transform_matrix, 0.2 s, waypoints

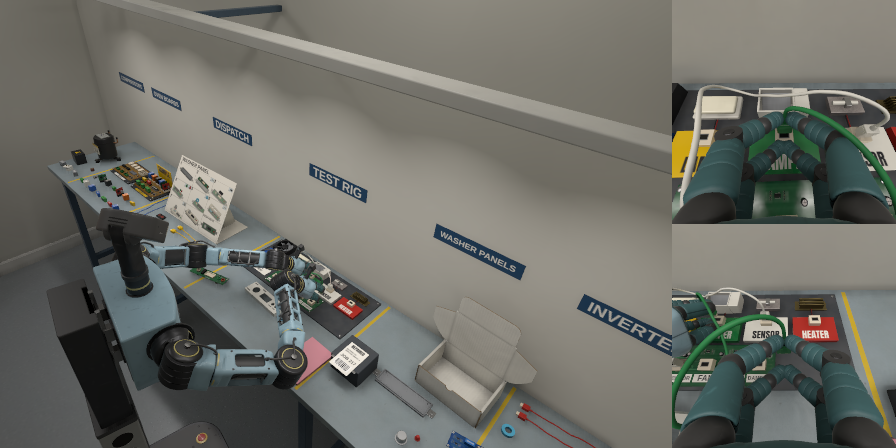R 622 -25 129, 73 15 -67, 21 -98 0, 0, tips 19 -8 131, 19 8 132, -19 5 131, -19 -4 131. L 693 148 71, 76 12 -64, 17 -99 2, 1, tips 19 9 131, 19 -8 130, -19 -5 132, -19 5 132. Base. Camera -41 -960 1219, 51 65 -57, 81 -59 5
right matrix: 0.655 0.207 0.726 0.622 0.140 -0.978 0.152 -0.025 0.742 0.002 -0.670 0.129; gripper: 0.000; thumb: 0.019 -0.008 0.131; index: 0.019 0.008 0.132; middle: -0.019 0.005 0.131; ring: -0.019 -0.004 0.131
left matrix: 0.627 0.168 0.761 0.693 0.121 -0.986 0.118 0.148 0.770 0.018 -0.638 0.071; gripper: 0.001; thumb: 0.019 0.009 0.131; index: 0.019 -0.008 0.130; middle: -0.019 -0.005 0.132; ring: -0.019 0.005 0.132
base: 0.000 0.000 0.000

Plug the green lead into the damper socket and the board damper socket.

right matrix: 0.655 0.207 0.726 0.621 0.140 -0.978 0.153 -0.025 0.742 0.002 -0.670 0.129; thumb: 0.019 0.019 0.115; index: 0.019 -0.031 0.103; middle: -0.019 -0.029 0.105; ring: -0.019 0.031 0.104
left matrix: 0.619 0.175 0.766 0.692 0.121 -0.984 0.127 0.147 0.776 0.014 -0.630 0.063; gripper: 0.000; thumb: 0.019 -0.016 0.116; index: 0.019 0.028 0.105; middle: -0.019 0.032 0.102; ring: -0.019 -0.031 0.102
